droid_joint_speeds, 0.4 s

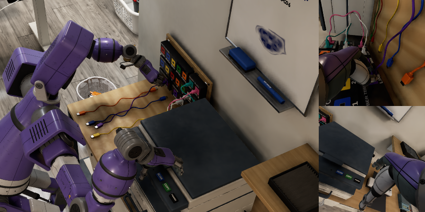R joints 63 87 30 99 -89 115 -172, 340 -481 459, 0 0 -100, 100 0 0, 96, tips 15 -12 123, 21 106 124, 4 106 125, -13 107 122. L joints 90 51 -66 69 115 -38 -113, 679 273 86, 70 2 -71, -3 100 0, 1, tips 17 -37 124, 16 -61 125, 7 -44 63, -10 -43 56. Torso joints 364. Base. Camera -61 -1308 1675, 30 64 -71, 92 -38 4

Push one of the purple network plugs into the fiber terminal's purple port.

[-0.01, 0.01, -0.01, 0.00, 0.01, -0.01, 0.00, 0.00, 0.000, 0.000, 0.000, 0.000, 0.000, 0.000, 0.000, 0.000, 0.000, 0.000, 0.000, 0.000, 0.02, -0.14, 0.12, -0.32, 0.15, -0.30, -0.37, 1.00, 0.000, 0.000, 0.000, 0.000, 0.000, 0.000, 0.000, -0.002, -0.003, 0.000, 0.000, 0.000, 0.000, 0.000, 0.000, 0.000]
